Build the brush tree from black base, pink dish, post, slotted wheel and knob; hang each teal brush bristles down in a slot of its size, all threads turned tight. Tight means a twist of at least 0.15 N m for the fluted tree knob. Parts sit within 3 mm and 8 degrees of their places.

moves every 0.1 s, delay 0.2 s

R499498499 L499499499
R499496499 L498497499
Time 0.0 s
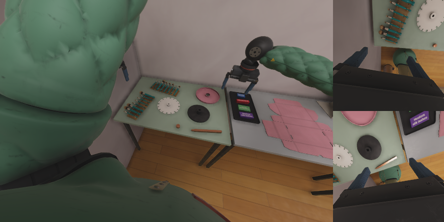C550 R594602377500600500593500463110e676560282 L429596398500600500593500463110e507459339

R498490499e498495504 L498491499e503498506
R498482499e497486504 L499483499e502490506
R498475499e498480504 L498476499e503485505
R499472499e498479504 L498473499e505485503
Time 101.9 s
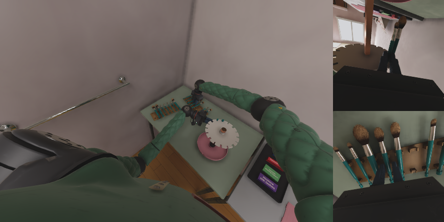C550 R568697442500600500550500413021e610593333 L584659358584500446554500584008e454681295

hold
L500500499
hold
R501495498
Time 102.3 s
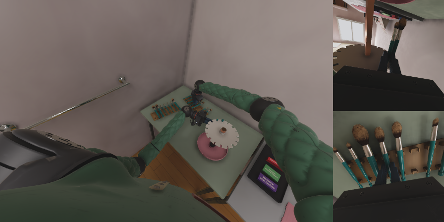C550 R568698443500600500550500413012e610593333 L584660358584500446554500584012e454682294

R501484497
R502471494499502502500
R508467480495508512500
R516471464490514524500 L498498500
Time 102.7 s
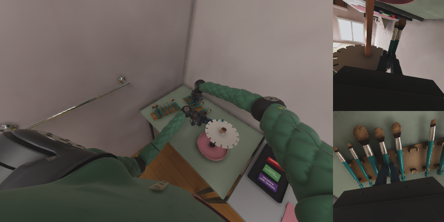C550 R568694442500600500550500413012e614589332 L584660358584500446554500584012e454682294

R523474454488517531500 L492499508e502498508
R523476452489517532500 L485499518500499500500e498497511
R525477449491518533500 L483499534500492501500e496497511
R525477446493518534500 L485500548501483502500
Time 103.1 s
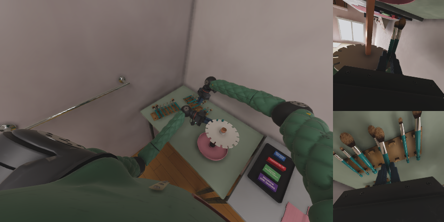C550 R576681425461591489528501404012e638593316 L580660362585500447553500585012e452681296

R526478443496518534500 L492502550502474504500
R526478444498517532500 L497504546502468507509
R528479442499516530500 L499506545502467512500e502503487
R529480441501515529500 L498510547502467517500e506501495
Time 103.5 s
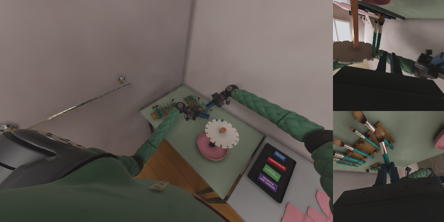C550 R587671403422563499502501400012e661606283 L576661382597506478522501598014e449682293

R529483442503513526500 L498513547500471521500e511498506
R530486441503512523500 L497516547497474525500e520495516
R529487441504511520500 L497517546494478529500
R529488439504510518500e511506429 L498519543492481531500
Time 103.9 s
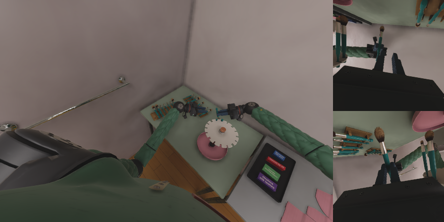C549 R600664379406530518481501402012e673615248 L575667403592536518480501598021e452682295

R528489436504508516500e510498431 L497520540490485532500
R524490435504506513500 L496521537488487533500e548476546
R511493433503505510500 L496521536486490534500e559470544
R498495435502504507500 L497521531484493534500e566464542
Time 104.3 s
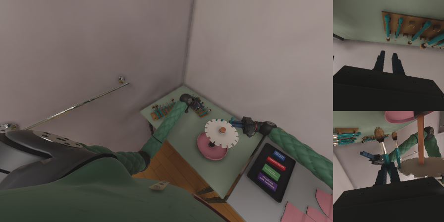C549 R610660356405510529470500404012e678613217 L574675418566570528460501592021e466675311

R488496447501502504500 L497520529483495533500e557457550
R484497463501501502500 L497519525484497532500
R488499481 L496515522487498526500
R495499494 L497509514491499518500
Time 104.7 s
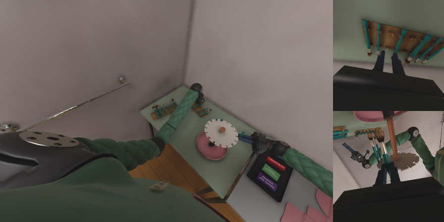C549 R609658333406501534466500406012e680606199 L573685432523597512452501588021e487659331

R498498499500499500500 L498503506495499510500
L499499501498500504500
hold
hold
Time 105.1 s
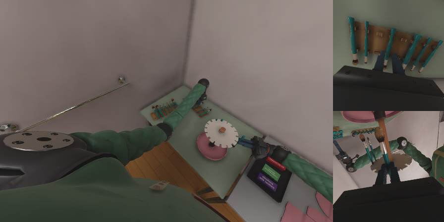C549 R608658329406500534466500406012e680606196 L572689437500600500450500587021e493650338

hold
hold
hold
hold
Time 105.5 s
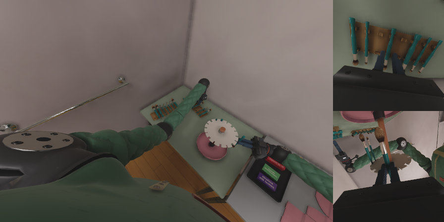C549 R608658329406500534466500406012e680606197 L572689437500600500450500587021e493650339

R498499499 L498498499
R497499500 L497498499
hold
hold
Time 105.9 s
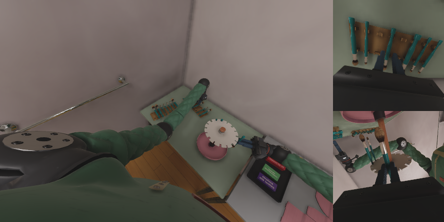C549 R607659329406500534466500406012e680606197 L572689437500600500450500587021e493651339

hold
R495499502 L498502498
R491500504 L497506497
R488500505 L496510497
R488499505 L496512498
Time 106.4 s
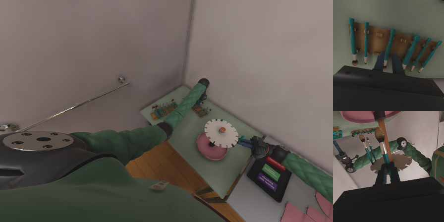C549 R606659331406500534466500406012e680607198 L572691436500600500450500587021e492651338

R489500503 L497512499
R491501502 L498509499
R494501501 L499506499
R497502500500500500510 L499504499500500500488
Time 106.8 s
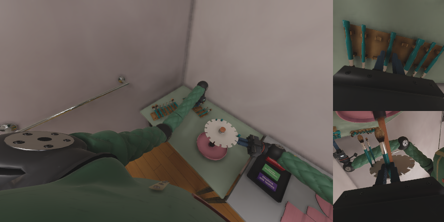C549 R602659332406500534466500406012e679610200 L571696436500600500450500587021e492652337

R499501499500500500507
hold
hold
L498496499
